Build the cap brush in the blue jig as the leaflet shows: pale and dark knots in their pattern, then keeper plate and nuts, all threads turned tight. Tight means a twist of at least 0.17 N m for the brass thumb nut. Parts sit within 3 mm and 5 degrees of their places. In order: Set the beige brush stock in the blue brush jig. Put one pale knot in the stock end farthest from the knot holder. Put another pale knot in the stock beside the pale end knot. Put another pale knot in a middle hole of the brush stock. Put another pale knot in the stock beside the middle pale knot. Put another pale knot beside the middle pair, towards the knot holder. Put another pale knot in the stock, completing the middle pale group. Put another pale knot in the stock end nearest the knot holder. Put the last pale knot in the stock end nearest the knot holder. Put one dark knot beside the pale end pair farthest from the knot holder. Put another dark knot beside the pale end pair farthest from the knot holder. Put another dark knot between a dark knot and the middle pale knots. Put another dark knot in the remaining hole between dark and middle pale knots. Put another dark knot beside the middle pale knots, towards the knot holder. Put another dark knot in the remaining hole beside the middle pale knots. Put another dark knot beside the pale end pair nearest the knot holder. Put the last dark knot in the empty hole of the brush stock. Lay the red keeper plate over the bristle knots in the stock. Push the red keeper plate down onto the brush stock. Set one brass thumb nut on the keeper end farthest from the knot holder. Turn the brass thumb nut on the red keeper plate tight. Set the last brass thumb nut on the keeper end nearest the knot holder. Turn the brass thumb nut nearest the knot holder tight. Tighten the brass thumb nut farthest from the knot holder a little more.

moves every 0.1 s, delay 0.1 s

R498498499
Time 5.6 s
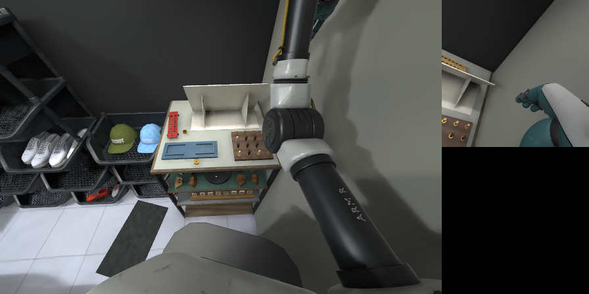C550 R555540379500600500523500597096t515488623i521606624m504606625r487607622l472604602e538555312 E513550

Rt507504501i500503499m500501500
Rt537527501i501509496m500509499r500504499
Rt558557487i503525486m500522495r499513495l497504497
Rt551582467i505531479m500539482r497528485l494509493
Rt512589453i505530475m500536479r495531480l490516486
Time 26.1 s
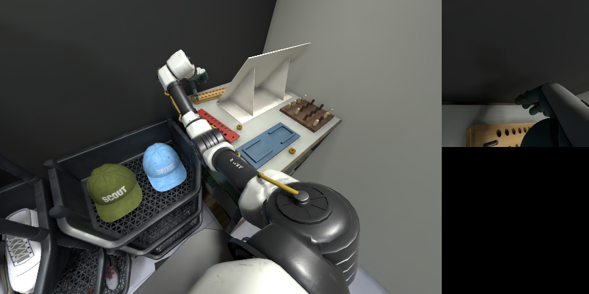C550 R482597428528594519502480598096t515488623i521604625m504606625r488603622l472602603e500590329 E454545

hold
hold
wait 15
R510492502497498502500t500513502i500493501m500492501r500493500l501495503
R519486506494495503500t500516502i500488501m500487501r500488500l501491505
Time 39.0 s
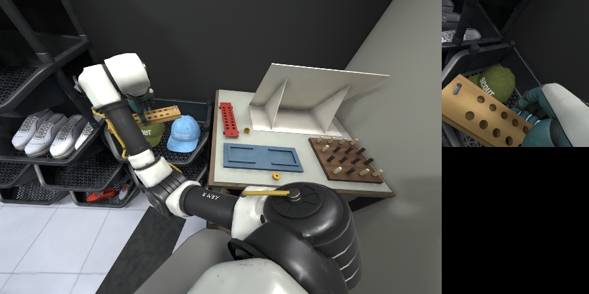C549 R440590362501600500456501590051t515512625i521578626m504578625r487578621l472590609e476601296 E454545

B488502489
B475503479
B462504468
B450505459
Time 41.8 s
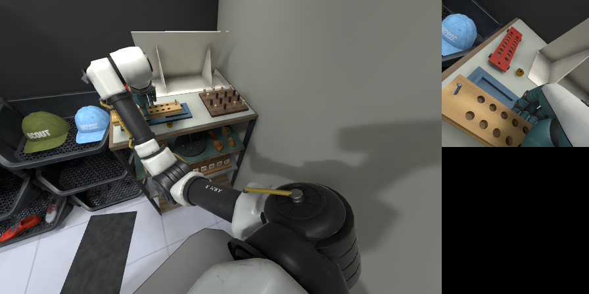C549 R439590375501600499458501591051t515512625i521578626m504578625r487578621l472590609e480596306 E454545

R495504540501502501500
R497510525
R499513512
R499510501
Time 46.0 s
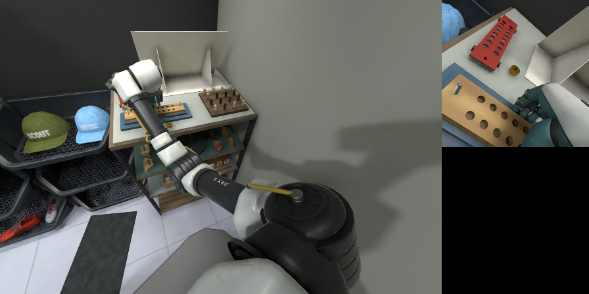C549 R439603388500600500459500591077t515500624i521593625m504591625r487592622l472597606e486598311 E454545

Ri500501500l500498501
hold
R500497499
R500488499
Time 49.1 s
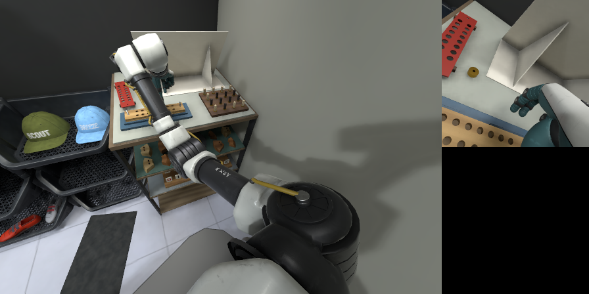C549 R453588397500600501485499599062t515504624i524579625m506583625r490540566l479539560e489591321 E454545

R537498522501520499500t500512500i500488500m500488500
R537498522502520499500t500511500i500488500m500488500
R537498522502520499500t500510500i500495500m500489500
R536497522502520500500t500510500i500496500m500495500
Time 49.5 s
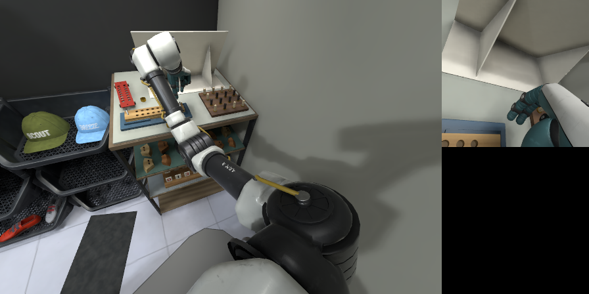C549 R467588407501600502513498599033t515518624i524565625m506568625r490540566l479539560e495589326 E454545

R536497522501519500500t500511500m500497500
R536498521501519500500t500502499i500497499m500498499
R536498521501519499500t500502500i500499500m500499500
R536500521502520499500t500504499i500498499m500498499
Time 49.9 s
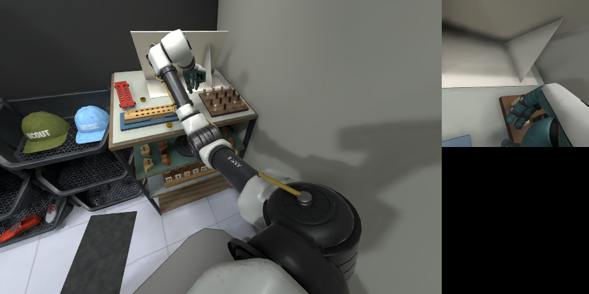C549 R482588416502600503538497592020t515527624i524562625m506563625r490540566l479539560e500585332 E454545

R534503521502519499500t501513497i499495498m500495498r500500497l500500498
R525512515501513500500t500501500i500501500m500501500r500500499l500500499
R515517508501507500500t500505499i500498500m500498500r500500499
R505516501500503500500t499496502i501504502m500503502r500500502l500500501
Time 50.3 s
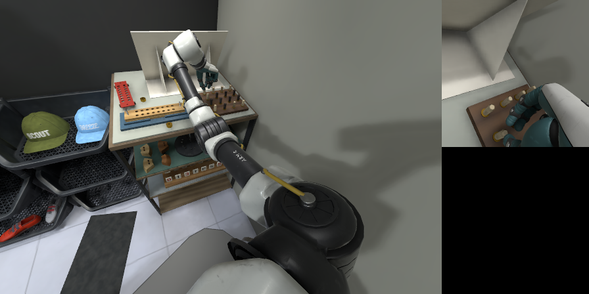C549 R493591423503600504558495582012t515534623i523560624m506561624r490540565l479539559e504582335 E454545

Rt500503500i500499500m500498500r500500501
Rt500497501i500502501m500502501
hold
hold
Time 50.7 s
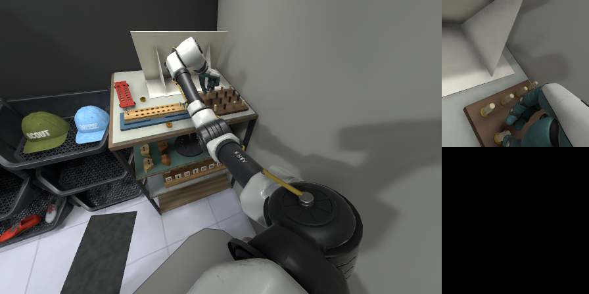C549 R494595424503600504559495581015t515532624i524562626m506562625r490540566l479539560e505583334 E454545

R501508497t500504500i500494500m500495500
R501517496
R501516496i500493500m500495500
Rt500504501i500494500m500495500
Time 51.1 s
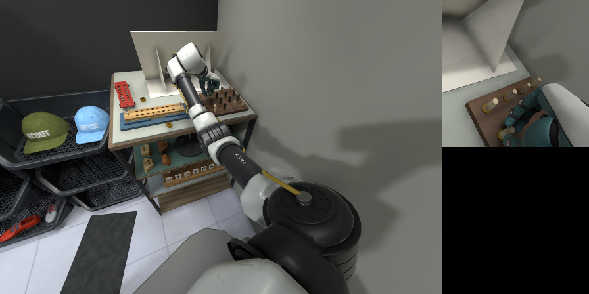C549 R494600423503600504559495581007t515535624i524557626m506557625r490540566l479539560e506587333 E454545

Rt500499501m500495500
Rt499500500i500498499m500499500
Rt500506498i499497499m500499499r500500499l500500499
Rt501510496i499497498m500499498r500500497l501500497
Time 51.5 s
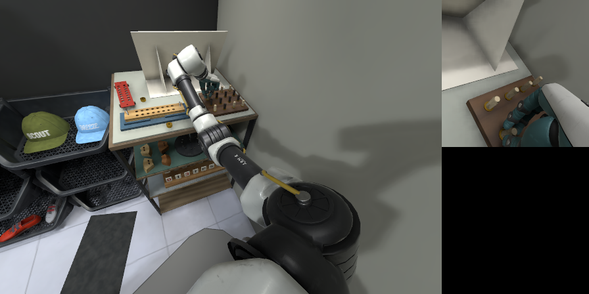C549 R494600423503600504559495581005t515535625i524554626m506555626r490540566l479539559e506587333 E454545

R500497499t501509497m500498498
R500495499i499495498m500496498r500500497
R500492498m500495498r500500497l501500497
R501491498
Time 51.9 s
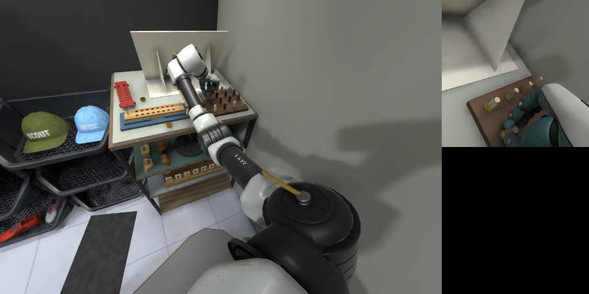C549 R494599423503600504559495581003t515537624i524554625m506556625r490540562l479539556e506586333 E454545

R501488498r500500497
R501485498r500501498l500501498
R500477498
R498468498
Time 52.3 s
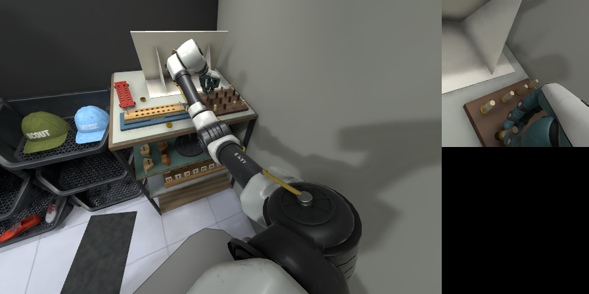C549 R494594423503600504559495581003t515536624i524553625m507556625r490540559l479540553e505583334 E454545

R491461494501496500500t502507498r499501499l500501499
R482460488500492500500
R469473481500487500500
R460487476500484499500r500501499
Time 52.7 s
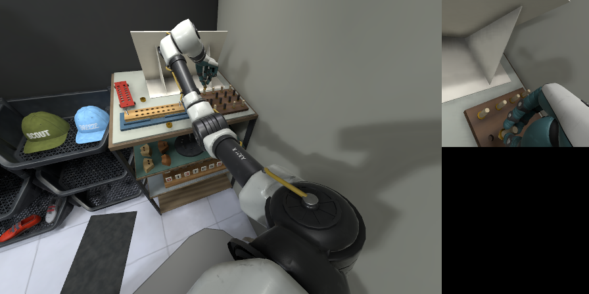C549 R488580420502600504551495586003t515536624i524553625m507555625r490541558l479541553e500578334 E454545

R455497474500482499500
R455498474500481500500
R456498474500481500500
R456499474500481500500
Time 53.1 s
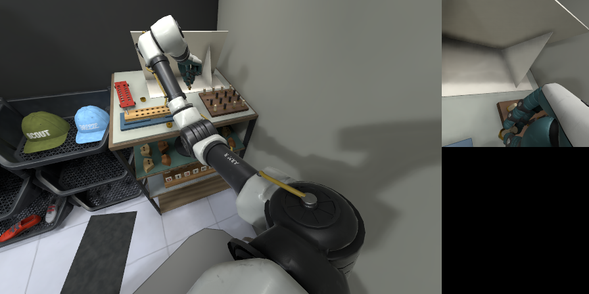C549 R470580410502600505528495596003t515536624i524553625m507555625r490542558l479541552e492582328 E454545

R455498474500481500500
R455498474500482500500
R455498474500482500500
R455498474500481501500
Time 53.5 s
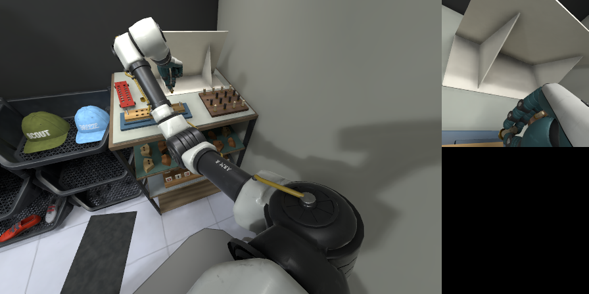C549 R452580400501600505503495600003t515536624i524553625m507555625r490542558l479541552e484583321 E454545

R456498475500481501500
R456499474500481500500
R456498474500482500500
R456500474500482500500
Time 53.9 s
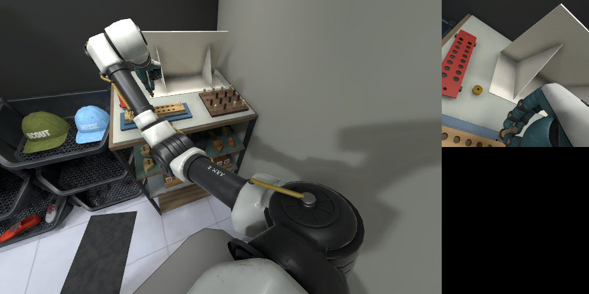C549 R435580390500600505477495597003t515536624i524553625m507555625r490542558l479541552e477583314 E454545

R463510479500485500500
R472521483500488500500
R485527490500493501500
R494523495
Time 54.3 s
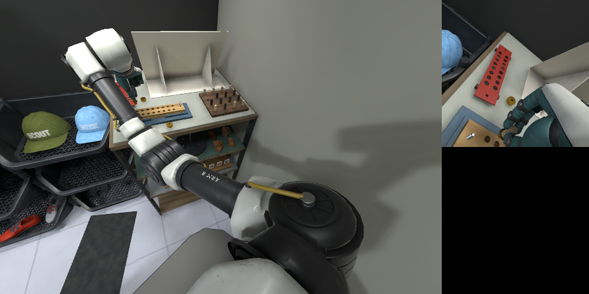C549 R423587384499600505461495592003t516536624i524553625m507555625r490542558l479541552e474585308 E454545

R500514499
hold
hold
hold
R500499498500500499500
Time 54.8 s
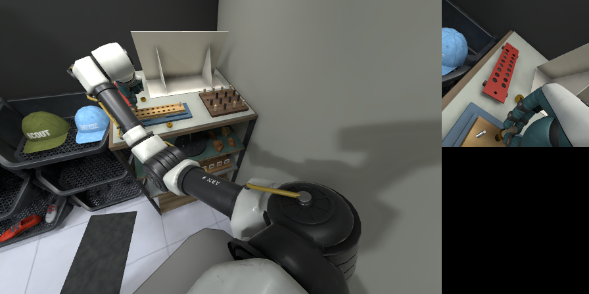C549 R423591384498600505460494592003t516536624i524553625m507555625r490542558l479541552e475588307 E454545

R500501498500500498500
R499503498501500497500
R499504498
R500504498
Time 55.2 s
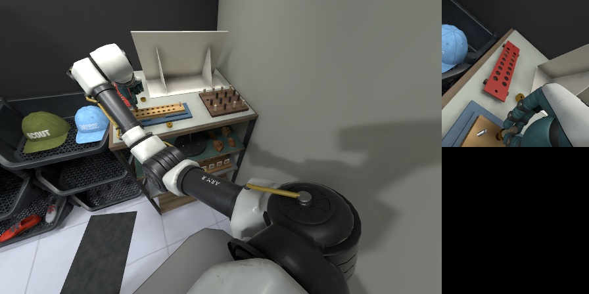C549 R423592384501600506460495592003t516536624i524553625m507555625r490542558l479541552e474588307 E454545

R500504498
R500504499
R500504499
R500503498
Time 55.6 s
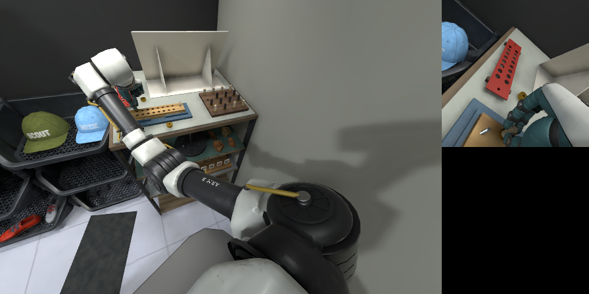C549 R423595384501600506460495592003t516536624i524553625m507555625r490542558l479541552e475589306 E454545

hold
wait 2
Rt501506498i499497499m500497499
Rt500502500i500499500m500499500
Rt500499500i500501500m500501500
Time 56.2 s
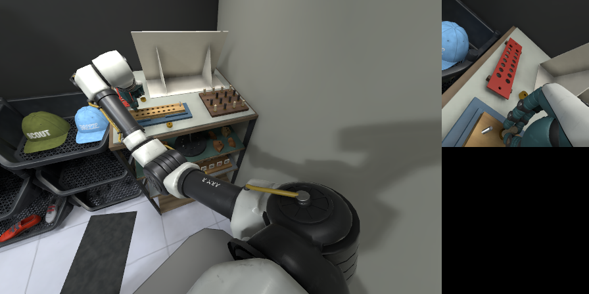C549 R423596384501600506460495592004t515536624i524554626m507556625r490542558l479541552e475590306 E454545

Rt500497500i500503500m500503500
Rt500495500i500505500m500505500
Rt500494500i500510500m500507500r500500502l500499502
Rt500498500i499508500l501498503
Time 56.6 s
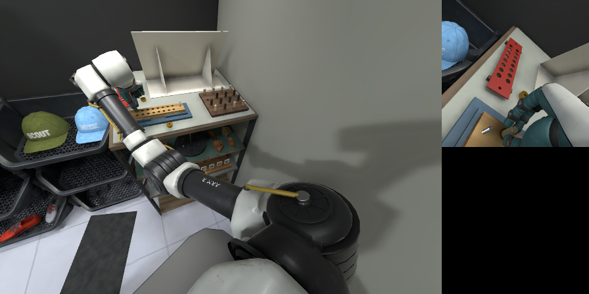C549 R423596384501600506460495592011t515532624i525557626m507559625r490542558l479541552e475590306 E454545

Ri499504500m500502500r500499506l500499505
R501496499t500501500l500499504
R501484499r500499505l500500503
R504471500r500500502
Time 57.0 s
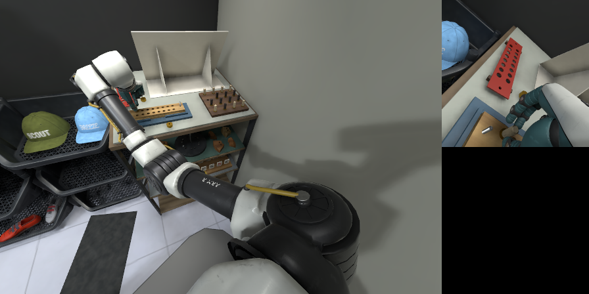C549 R423595384501600506460495592017t515531624i524563626m507563625r490541564l478539558e475589306 E454545

R521469503500501500500r500500502l501500502
R540478506500502500500
R555489510500503500500l500500501
R559496511500504501500
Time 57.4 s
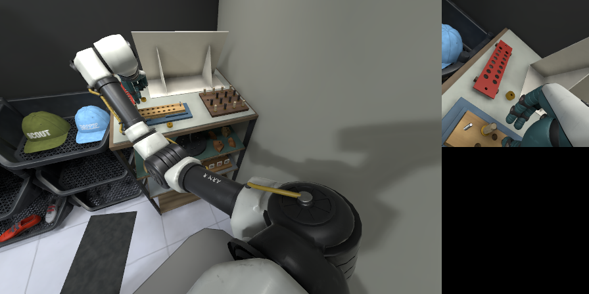C549 R433586386501600506462495592017t515531624i524563626m507563625r490540566l479539560e479590312 E454545

R561500511499504501500
R560501510499504500500
R560500510500503500500
R560501510500503500500
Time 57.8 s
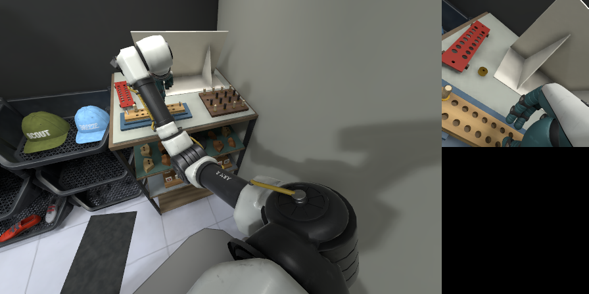C549 R457586391500600505467495594017t515531624i524563626m507563625r490540566l478539560e495598320 E454545

R560500510500503501500
R560500511500504501500
R560500511500504501500
R559501511499504500500
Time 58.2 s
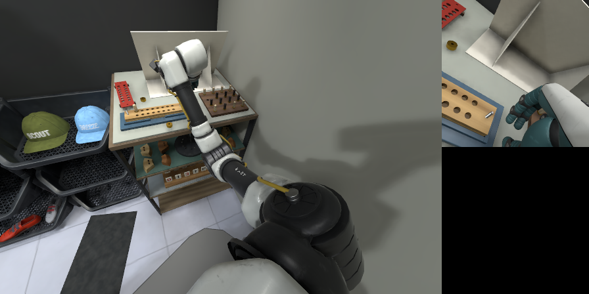C549 R480587396499600506471494596017t515531624i524563626m507563625r490540566l478539560e521601329 E454545

R556503510499503500500
R551506509500503500500
R536513505
R518518502
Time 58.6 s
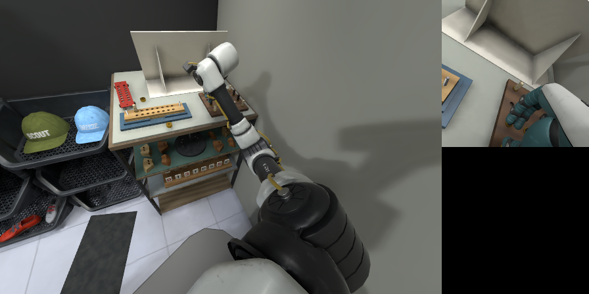C549 R502590400499600505476495597017t515531624i524563626m507563625r490540566l478539560e554595332 E454545

R505514499
R500505499
hold
hold
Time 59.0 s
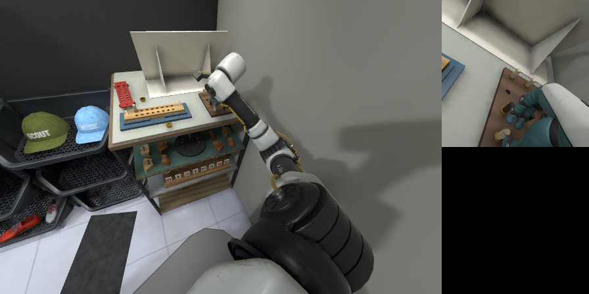C549 R504595400499600505476495597017t515531624i524563626m507563625r490540566l478539560e559595330 E454545

hold
hold
R500509500t500504500i500494500m500495500
R501517500
R501516500t500504500i500494500m500495500
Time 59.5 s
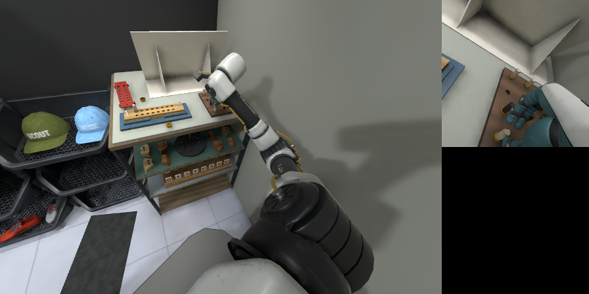C549 R504597401499600505476495597013t515533624i524560626m507560625r490540566l478539560e561596329 E454545

Rt500504500i500493499m500495500
Rt500504500i500494500m500495500
Rt500499500m500494500
Rt500504499i499498499m499499499
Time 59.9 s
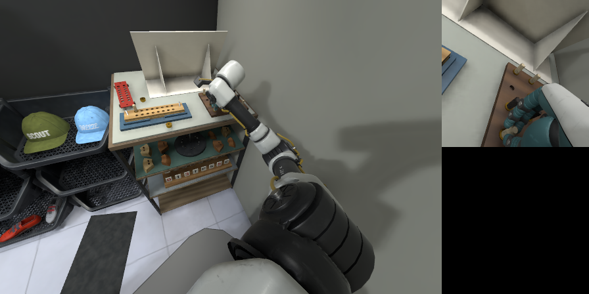C549 R504600401499600505476495597005t515535625i524554626m507555626r490540566l478539560e561596328 E454545

Rt501509497i499497498m499498498r500500497l501500498
R500497498i499499498
R499495498t501510497i499496498m500496498r500500497l501500497
R499492499i499495499r500500497l501500497
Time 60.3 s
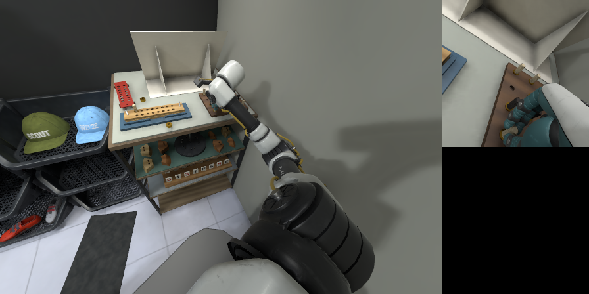C549 R505600401499600505476495597004t515536624i524555625m506555625r490540564l479539558e561596329 E454545

R499491499t500508498r500500497
R500489499r500500497l500500498
R500485498r500500497l500500498
R500476499
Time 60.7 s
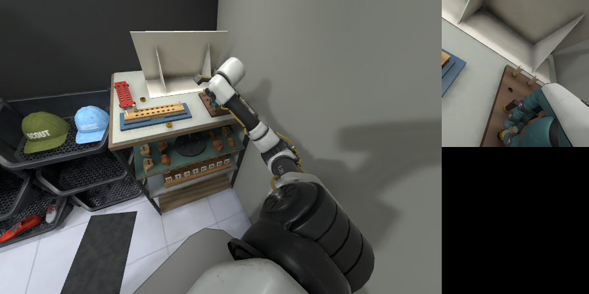C549 R504597401499600505476495597003t515536624i524554626m506555625r490540560l479539555e560595330 E454545

R498468498
R489461496r500501499l500501499
R477461492500499500500
R461473488500498500500
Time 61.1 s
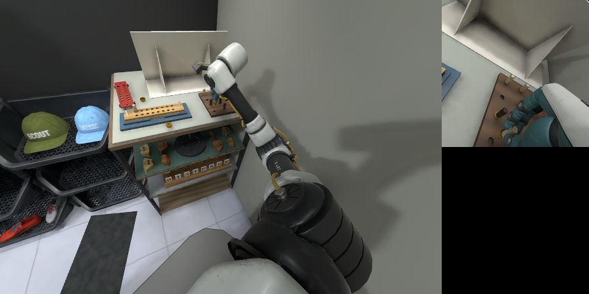C549 R502585400499600505476495597003t515536624i524554626m506555625r490541559l479540553e545594334 E454545

R450487484500497500500r499501499l500501499
R443496482500496500500
R442498481
R443499482500497499500
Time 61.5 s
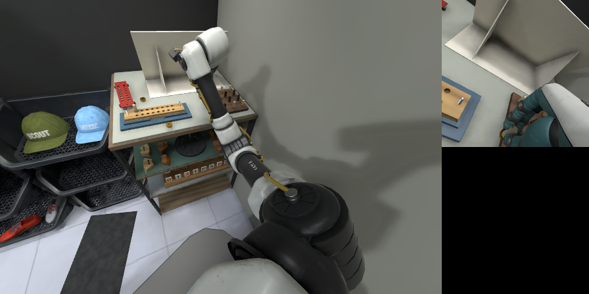C549 R483580394498600505472495596003t515536624i524554626m506555625r490542558l478541552e513597330 E454545

R443499482500497499500
R443498482500496500500
R443498482501496500500
R443498482501496500500
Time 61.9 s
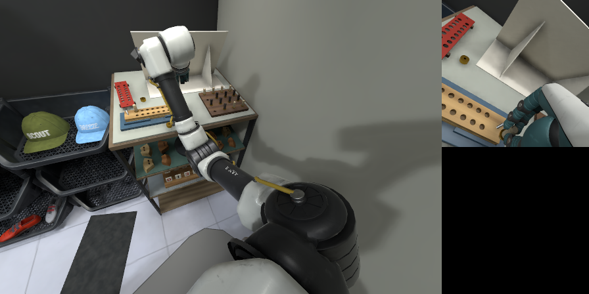C549 R460580388499600505467495594003t515536624i524554626m506555625r490542558l478541552e491594320 E454545

R443499482500497500500
R444498483500497500500
R446500483500497500500
R453510485501497501500
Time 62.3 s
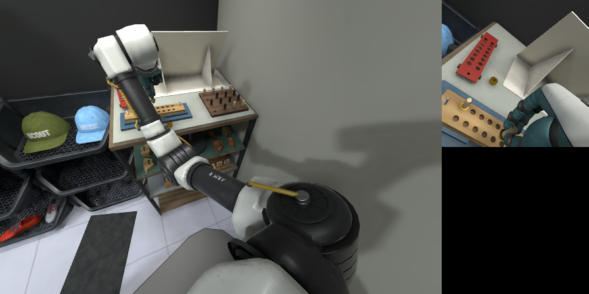C549 R438580382499600505463495593003t515536624i524554626m506555625r490542558l478541552e477588310 E454545

R464521488501498501500
R480527493
R493524497
R500514499
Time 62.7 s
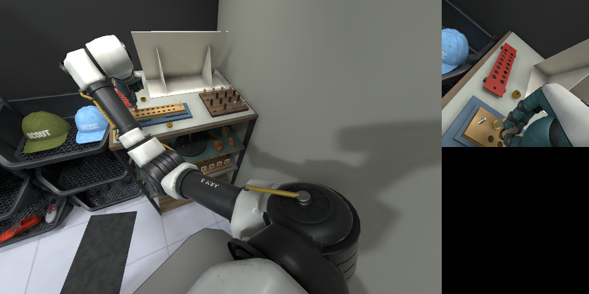C549 R425588378499600505461495592003t515536624i524554626m506555625r490542558l478541552e474591304 E454545

hold
hold
hold
hold
R500500498
